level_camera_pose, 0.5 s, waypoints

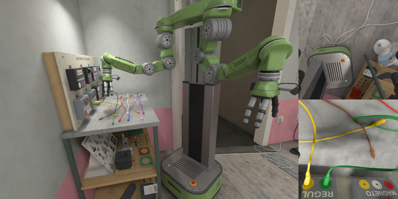R -317 216 927, -8 96 -26, 44 -20 -88, 126, tips 18 -75 146, 18 90 138, -18 84 142, -18 -74 147. L 424 249 489, 0 100 1, -86 0 -51, 126, tips 18 74 147, 18 -74 147, -18 -74 147, -18 74 147. Base. Camera 1199, -2 28 96, 100 7 0
R421554482492596474544480412126t500500500i500500500m500500500r500500500 L606562372500600501414500449126t500500500i500500500m500500500r500500500 B500500500

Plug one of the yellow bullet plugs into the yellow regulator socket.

R426553459506599486582487445126t500501501i500482509m500491504 B500499499
